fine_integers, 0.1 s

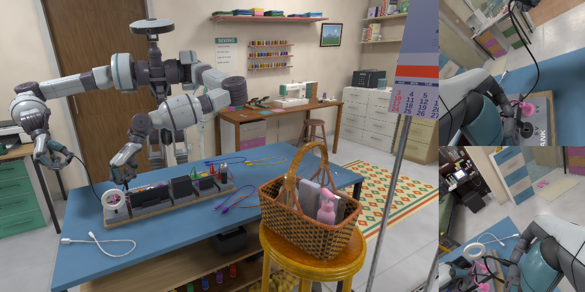R 636 -353 193, 12 79 -60, 92 -32 -23, 0, tips 24 45 133, 27 69 135, 9 55 79. L 666 -147 93, 8 4 -100, -71 70 -3, 0, tips 24 -47 133, 28 -68 136, 9 -55 85. Base. Camera 1617 83 576, -92 16 -35, 19 98 -4
63565,-35333,19345,-19758,-12475,-7611,0,2414,4488,13263,2728,6919,13515,892,5531,7901,66603,-14737,9331,-11815,28161,46,0,2421,-4728,13339,2758,-6817,13601,863,-5481,8456,0,0,0

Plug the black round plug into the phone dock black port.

63571,-35340,19380,-19758,-12478,-7614,0,2502,4994,13063,2827,6331,13210,889,5534,7892,66498,-14647,8700,-12014,27984,-108,8,2420,-5122,13147,2827,-6420,13405,865,-5483,8383,-2,11,-3
